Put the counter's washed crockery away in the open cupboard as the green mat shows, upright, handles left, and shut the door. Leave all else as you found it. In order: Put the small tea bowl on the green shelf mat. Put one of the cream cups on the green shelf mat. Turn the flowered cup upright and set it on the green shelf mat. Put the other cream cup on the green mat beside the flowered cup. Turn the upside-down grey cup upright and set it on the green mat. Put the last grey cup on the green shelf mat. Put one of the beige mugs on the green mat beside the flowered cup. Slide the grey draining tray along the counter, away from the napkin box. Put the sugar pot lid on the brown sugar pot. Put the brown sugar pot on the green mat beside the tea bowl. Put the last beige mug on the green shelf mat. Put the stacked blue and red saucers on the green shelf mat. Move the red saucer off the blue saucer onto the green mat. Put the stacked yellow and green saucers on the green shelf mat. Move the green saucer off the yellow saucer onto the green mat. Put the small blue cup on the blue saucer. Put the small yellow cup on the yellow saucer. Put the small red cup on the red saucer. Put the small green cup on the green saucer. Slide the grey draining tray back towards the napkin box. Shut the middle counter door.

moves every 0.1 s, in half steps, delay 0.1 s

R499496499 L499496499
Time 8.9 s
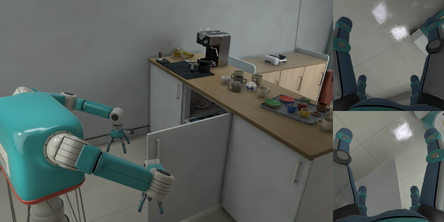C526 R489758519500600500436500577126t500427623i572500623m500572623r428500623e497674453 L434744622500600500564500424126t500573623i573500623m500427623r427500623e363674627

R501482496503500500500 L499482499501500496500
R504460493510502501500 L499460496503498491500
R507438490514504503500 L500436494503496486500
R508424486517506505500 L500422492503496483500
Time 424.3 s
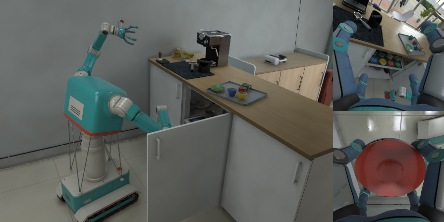C526 R497778710500600500404500528089t500446623i551500623m500548623r450500623e504736638 L444613795595524519527405484120t500567623i566500623m500434623r433500623e360652822

Ri494497500m498497500r508497500
Ri494497500m498497500r508497500
Ri494497500m498497500r508497500
Ri494497500m498497500r508497500
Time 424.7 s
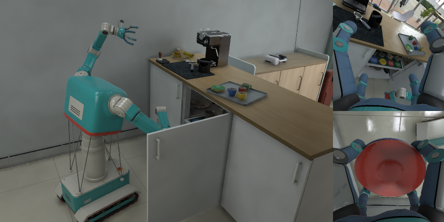C526 R497778709500600500404500528089t500446623i551500623m500548623r450500623e503737637 L444613795595524519527405484120t500567623i566500623m500434623r433500623e360652822

Ri494497500m498497500r508497500
Ri494497500m498497500r508497500
Ri494497500m498497500r508497500
R500498500i494497500m498497500r508497500
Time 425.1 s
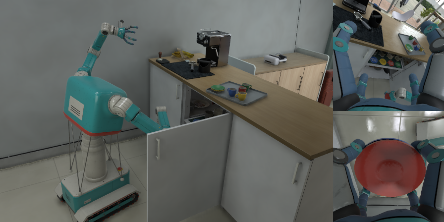C526 R497778709500600500404500528089t500446623i551500623m500548623r450500623e503737637 L444613795595524519527405484120t500567623i566500623m500434623r433500623e360652822

Ri494497500m498497500r508497500
Ri494497500m498497500r508497500
Ri494497500m498497500r508497500
Ri494497500m498497500r508497500
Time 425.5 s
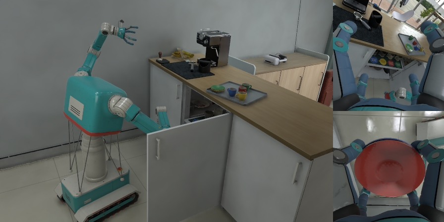C526 R497779709500600500404500528089t500446623i551500623m500548623r450500623e503737637 L444613795595524519527405484120t500567623i566500623m500434623r433500623e360652822

Ri494497500m498497500r508497500 B504500500
Ri494497500m498497500r508497500 B514500501
Ri494497500m498497500r508497500 B527500501
Ri494497500m498497500r509497500 B539500500
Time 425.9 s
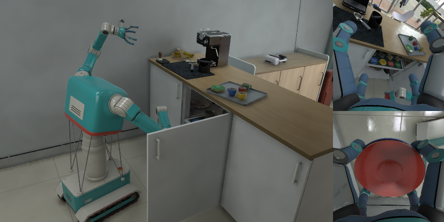C526 R500778712500600500404500527089t500446623i551500623m500548623r450500623e508737642 L446612798595524520527405484120t500567623i566500623m500434623r433500623e363652826

Ri494497500m498497500r508497500 B548500499
Ri494497500m498497500r508497500 B556500499
Ri494497500m498497500r508497500 B561500499
Ri494497500m498497500r508497500 B564500500
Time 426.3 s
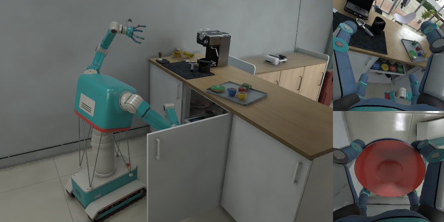C526 R514779725500600500404500527089t500446623i551500623m500548623r450500623e521737653 L460613811595524520527405484120t500567623i566500623m500434623r433500623e375652837

Ri494497500m498497500r508497500 B563500500
Ri494497500m498497500r508497500 B559500501
Ri494497500m498497500r508497500 B552500501
Ri494497500m498497500r508497500 B543500500
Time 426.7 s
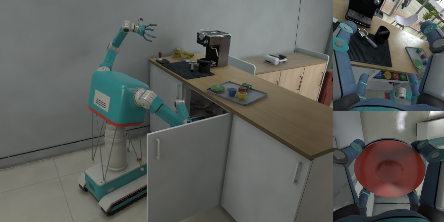C526 R533779743500600500404500527089t500446623i551500623m500548623r450500623e541737671 L480613829595524520528405484120t500567623i566500623m500434623r433500623e395652854

Ri494497500m498497500r508497500 B532500500
Ri494497500m498497500r508497500 B519500500
Ri494497500m498497500r508497500
Ri494497500m498497500r508497500
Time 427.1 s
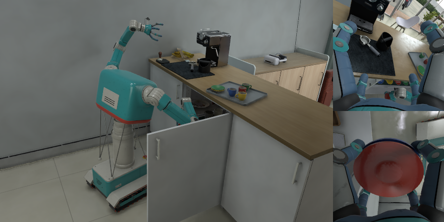C526 R544779753500600500404500526089t500446623i551500623m500548623r450500623e551737681 L490613838595524521528405484120t500567623i566500623m500434623r433500623e405652864

Ri494497500m498497500r508497500
Ri494497500m498497500r508497500
Ri494497500m498497500r508497500
Ri494497500m498497500r508497500
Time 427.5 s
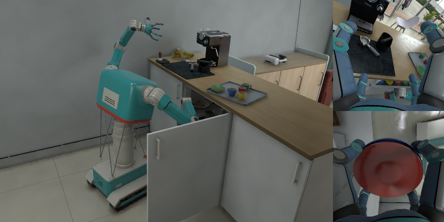C526 R544779753500600500404500527089t500446623i551500623m500548623r450500623e551737681 L490613838595524520528405484120t500567623i566500623m500434623r433500623e406652864

Ri494497500m498497500r508497500
Ri494497500m498497500r508497500
Ri494497500m498497500r508497500
Ri494497500m498497500r508497500
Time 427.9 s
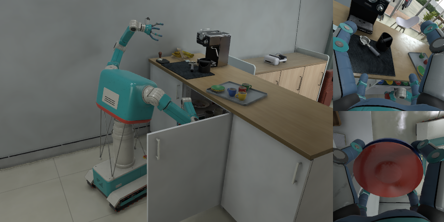C526 R544779753500600500404500527089t500446623i551500623m500548623r450500623e551737681 L490613838595524520528405484120t500567623i566500623m500434623r433500623e405652864

R504496504i494497500m498497500r508497500 B500500500
R514498517i494497500m498497500r508497500e514484514
R526498531i494497500m498497500r508497500e522474527
R537498542500502500500i494497500m498497500r508497500
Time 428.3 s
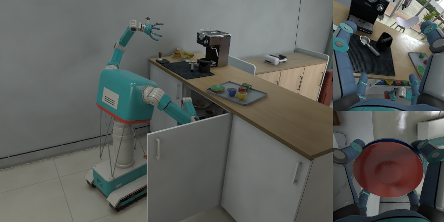C526 R545779754500600500404500526089t500446623i551500623m500548623r450500623e552735683 L490613838595524520527405484120t500567623i566500623m500434623r433500623e405652864

R548498552i494497500m498497500r508497500
R552498559i494497500m498497500r508497500
R553498560i494497500m497497500r508497500
R553498560501502499500i494497500m497497500r508497500
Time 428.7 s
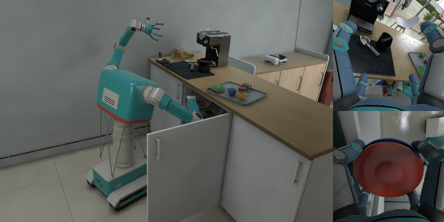C526 R555779765500600500404500527089t500446623i551500623m500548623r450500623e555732693 L490613838595524520528405484120t500567623i566500623m500434623r433500623e405652864

R553498560i494497500m497497500r508497500
R553498560i494497500m497497500r508497500
R552498559500502500500i494497500m497497500r508497500
R548500554i494497500m497497500r508497500
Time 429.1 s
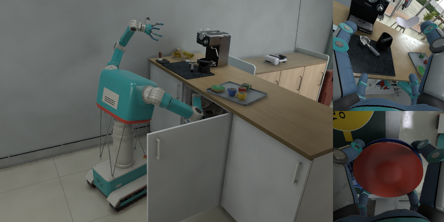C526 R568780780500600500404500528089t500446623i551500623m500548623r450500623e555727710 L490613838595524520528405484120t500567623i566500623m500434623r433500623e405652864

R540502547i494497500m497497500r508497500
R530506535i494497500m497497500r508497500
R520506522i494497500m497497500r508497500
R512506511i494497500m497497500r508497500
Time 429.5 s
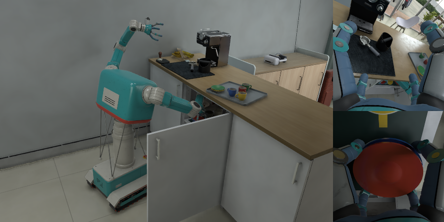C526 R576781788499600500404500529089t500446623i551500623m500548623r450500623e553724719 L490613838595524520528405484120t500567623i566500623m500434623r433500623e405652864

R504504504i494497500m497497500r508497500
Ri494497500m497497500r508497500
Ri494497500m497497500r508497500
Ri494497500m497497500r508497500
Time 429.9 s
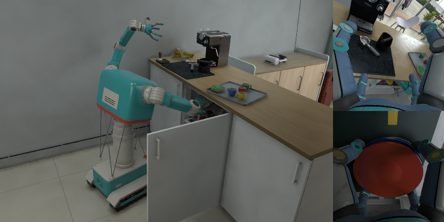C526 R577783790500600500404500529089t500446623i551500623m500548623r450500623e552723722 L490613838595524520528405484120t500567623i566500623m500434623r433500623e405652864

Ri494497500m497497500r508497500
Ri494497500m497497500r508497500
R500500500i494497500m497497500r508497500
R500502500i494497500m497497500r508497500
R499504499i494497500m497497500r508497500
R499504499i494497500m497497500r508497500
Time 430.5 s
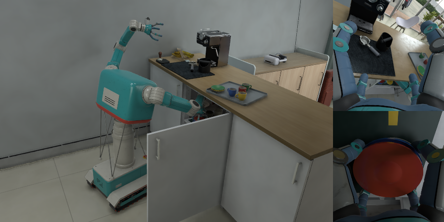C526 R577783790500600500404500529089t500446623i551500623m500548623r450500623e552723722 L490613838595524520528405484120t500567623i566500623m500434623r433500623e405652864

R500504500i494497500m497497500r508497500
R499496499i494497500m497497500r508497500
R499496499i494497500m497496500r508497500
Ri494497500m497496500r508497500
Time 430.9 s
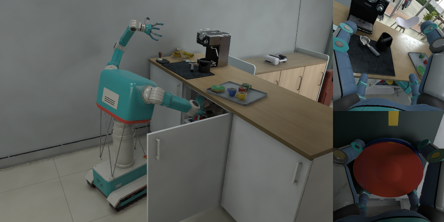C526 R577784790500600500404500529089t500446623i551500623m500549623r450500623e552724722 L490613838595524520527405484120t500567623i566500623m500434623r433500623e405652864

Ri494497500m497496500r508497500
Ri494497500m497497500r508497500
Ri494497500m497497500r508497500
Rt500504500i495498500m498498500r506498500
R500494500t500501500i498499500m499499500r502499500
Rt500499500i501500500m500501500r499500500
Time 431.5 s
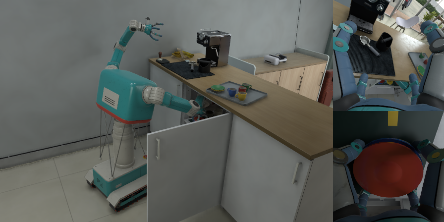C526 R577784790500600500404500529089t500446623i551500623m500549623r450500623e552724722 L490613838595524520528405484120t500567623i566500623m500434623r433500623e405652864

R497494500t500498500i502500500m500502500r498500500
R494494497t500497500i503500500m500504500r497500500
R493496496t500496500i504500500m500505500r496500500
R494496497t500492500i510500500m500511500r489500500
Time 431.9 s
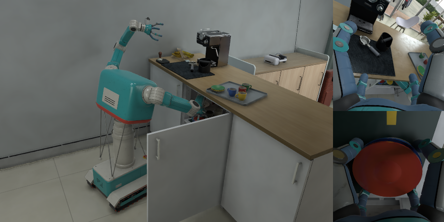C526 R577783790500600500404500529094t500443623i553500623m500551623r447500623e552724722 L490613838595524520527405484120t500567623i566500623m500434623r433500623e405652864

R496492499t500495500i509500500
R499486499t500498500i506500500r494500500
R499484499
R499484499
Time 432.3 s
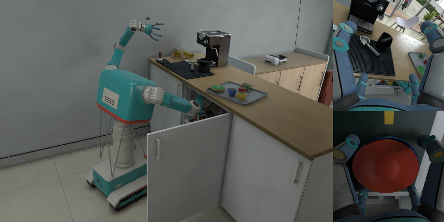C526 R576782790500600500404500529109t500438623i562500623m500561623r438500623e552724721 L490613838595524520527405484120t500567623i566500623m500434623r433500623e405652864

hold
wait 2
Rt500506500i495500500m500495500r505500500
hold
Ri495500500m500495500r505500500
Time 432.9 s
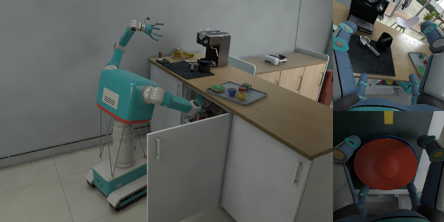C526 R576781789500600500404500529102t500443623i559500623m500558623r441500623e553723721 L490613838595524520528405484120t500567623i566500623m500434623r433500623e405652864

Ri495500500m500495500r505500500
Ri495500500m500495500r505500500
Rt500501500i495500500m500495500r505500500
Rt500502500i495500500m500495500r505500500
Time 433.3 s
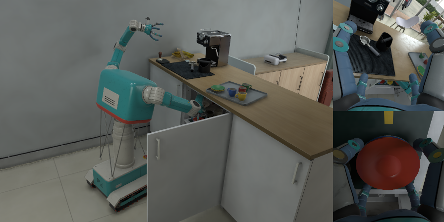C526 R576781789500600500404500529096t500444623i554500623m500553623r445500623e553723721 L490613838595524520528405484120t500567623i566500623m500434623r433500623e405652864

R500496500t500503500i499500500m500499500r501500500
Rt500501500i496500500m500497500r504500500
Rt500504500i491500500m500491500r509500500
Ri490500500m500490500r510500500
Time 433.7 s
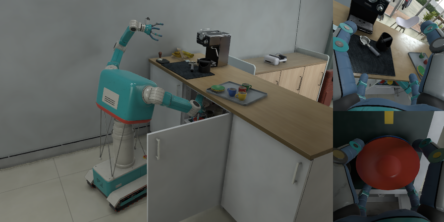C526 R576781790500600500404500529094t500445623i554500623m500553623r446500623e553723721 L490613838595524520528405484120t500567623i566500623m500434623r433500623e405652864

Rt500505500m500491500
hold
Rm500493500
hold
R499494499
R499488499
R503484494
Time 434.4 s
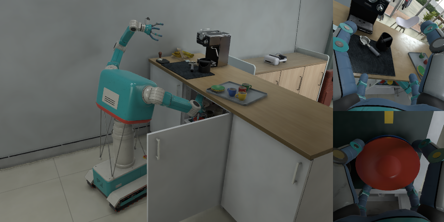C526 R576780790500600500404500529092t500446623i552500623m500551623r447500623e553723721 L490613838595524520528405484120t500567623i566500623m500434623r433500623e405652864

R507482487
R512482473
R521484459
R527490446
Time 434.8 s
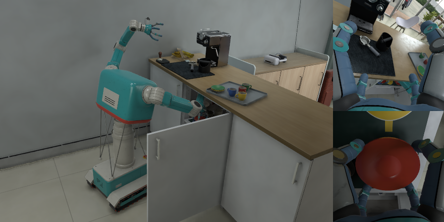C526 R578777786500600500404500529092t500446623i552500623m500551623r447500623e555722718 L490613838595524520527405484120t500567623i566500623m500434623r433500623e405652864

R533494437
R536496432
R537496427
R537496427
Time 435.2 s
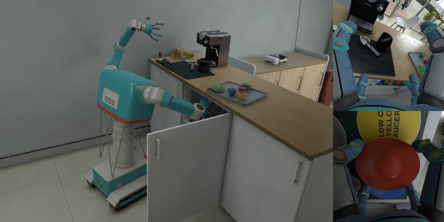C526 R587777770500600500404500529092t500446623i552500623m500551623r447500623e559723702 L490613838595524520527405484120t500567623i566500623m500434623r433500623e405652864

R537496427
R537496427
R538496426
R537498430
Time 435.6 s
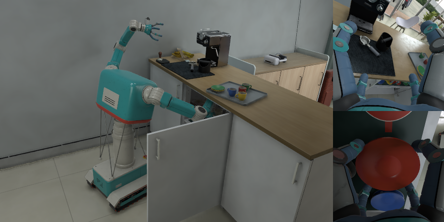C526 R594777756500600500404500529092t500446623i552500623m500551623r447500623e561722693 L490613838595524520527405484120t500567623i566500623m500434623r433500623e405652864

R537498430
R534500433
R530504440
R526510450
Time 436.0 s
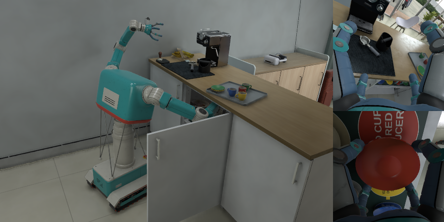C526 R602777742500600500404500529092t500446623i552500623m500551623r447500623e561720682 L490613838595524520527405484120t500567623i566500623m500434623r433500623e405652864

R521512461
R514514471
R508514480
R505512489
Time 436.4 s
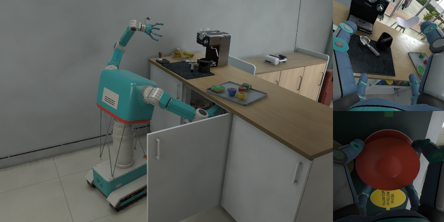C526 R606781734500600500404500529092t500446623i552500623m500551623r447500623e561720677 L490613838595524520528405484120t500567623i566500623m500434623r433500623e405652864

R501508496
R499504499
hold
hold
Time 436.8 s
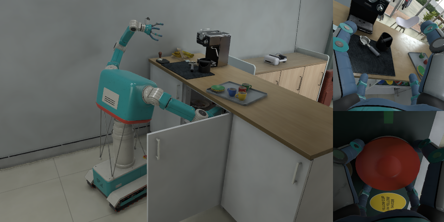C526 R606783733500600500404500529092t500446623i552500623m500551623r447500623e560720677 L490613838595524520528405484120t500567623i566500623m500434623r433500623e405652864

hold
Rt500502500i496499500m500496500r504499500
Rt500499500i500500501m500500501r500500501
Rt500498500i502500500m500502500r498500500
Rt500497500i503500500m500503500r497500500
Rt500496500i503500500m500504500r496500500
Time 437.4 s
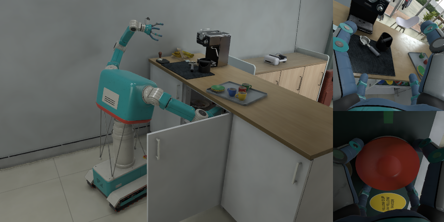C526 R606783733500600500404500529095t500444623i554500623m500553623r446500623e560720677 L490613838595524520528405484120t500567623i566500623m500434623r433500623e405652864

Rt500493500i507500500m500509500r492500500
Rt500496500r494500500
hold
Rm500502500
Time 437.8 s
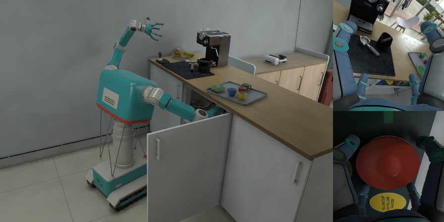C526 R606783733500600500404500529109t500438623i561500623m500561623r439500623e560720677 L490613838595524520528405484120t500567623i566500623m500434623r433500623e405652864

hold
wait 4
R500492500
R500486500
R494480497501500499500
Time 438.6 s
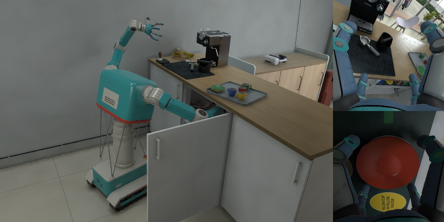C526 R606782733500600500404500529110t500439623i561500623m500562623r439500623e560720677 L490613838595524520528405484120t500567623i566500623m500434623r433500623e405652864

R484478496
R470480493
R453484491
R438490487
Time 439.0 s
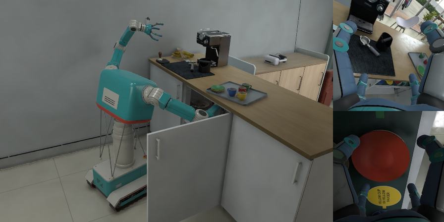C526 R602778732501600501404500529110t500438623i561500623m500562623r439500623e560719673 L490613838595524520527405484120t500567623i566500623m500434623r433500623e405652864

R426492484
R423494484
R425496486
R433496488
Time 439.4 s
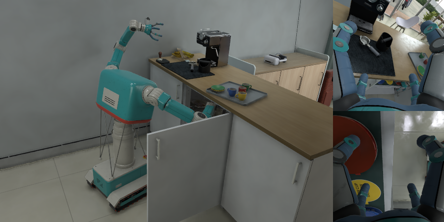C526 R586777729501600501404501529110t500438623i561500623m500562623r439500623e557719663 L490613838595524520527405484120t500567623i566500623m500434623r433500623e405652864

R449496490
R466498492
R484498496
hold
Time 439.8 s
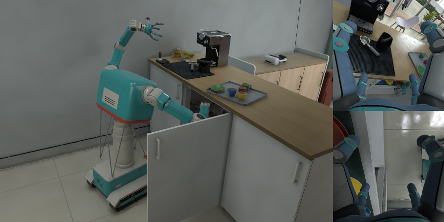C526 R577777727501600501404500529110t500438623i561500623m500562623r439500623e555719658 L490613838595524520527405484120t500567623i566500623m500434623r433500623e406652864

hold
hold
B493500505
B482500513
B470500524
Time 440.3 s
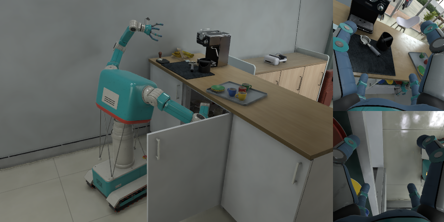C526 R574777727500600501404500528110t500438623i561500623m500562623r439500623e553719657 L486613837595524522528405485120t500567623i566500623m500434623r433500623e401652861

R497496500 L493494496 B459499533
B450499542
B442500548
B437501554
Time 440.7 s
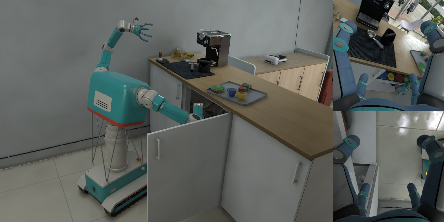C526 R562777726500600501402500520110t500438623i561500623m500562623r439500623e548719655 L465613828593524529529405487120t500567623i566500623m500434623r433500623e382652849

R500496500 L496498499 B435501560
B437501564
B441502566
R500500503 B446502566
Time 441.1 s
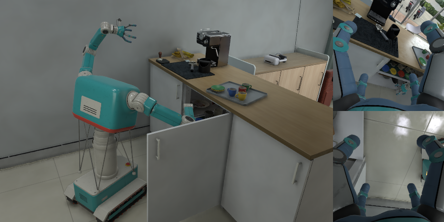C526 R543777721500600501400500509110t500438623i561500623m500562623r439500623e537719649 L435613812589524539530405490120t500567623i566500623m500434623r433500623e351653823

B455503560
B466503554
B479504547
R501498499 L501498501 B491505537
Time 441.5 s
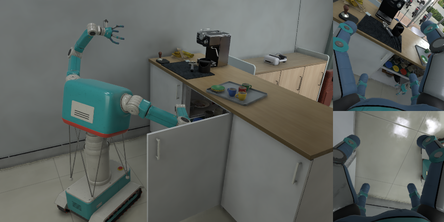C526 R530777719500600501400500500110t500438623i561500623m500562623r439500623e530719646 L415613799585524547531405492120t500567623i566500623m500434623r433500623e329653802

hold
L506498500
R501496496
hold
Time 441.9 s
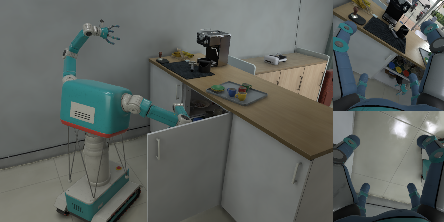C526 R527777725500600501400500495110t500438623i561500623m500562623r439500623e531719652 L408613800582524551531405494120t500567623i566500623m500434623r433500623e320653795

hold
R499498499
hold
hold
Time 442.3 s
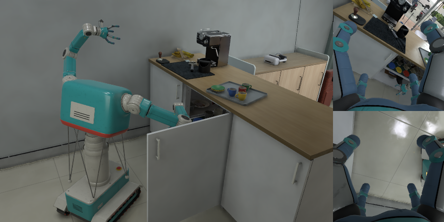C526 R527777725500600501400500495110t500438623i561500623m500562623r439500623e531719652 L408613800582524551531405494120t500567623i566500623m500434623r433500623e320652795

hold
B500500500
R500494503
R499488510500504500500
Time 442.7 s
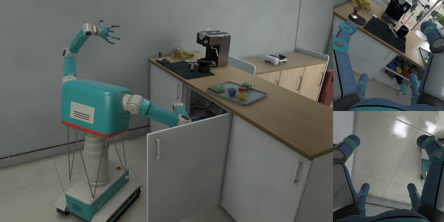C526 R527777725500600501400500495110t500438623i561500623m500562623r439500623e531719652 L408613799582524551531405494120t500567623i566500623m500434623r433500623e320652795

R500484520500506500500e505492518
R500478525501508501500e506486523
R502470530503510500500e508482527
R502464535501514499500e508480535
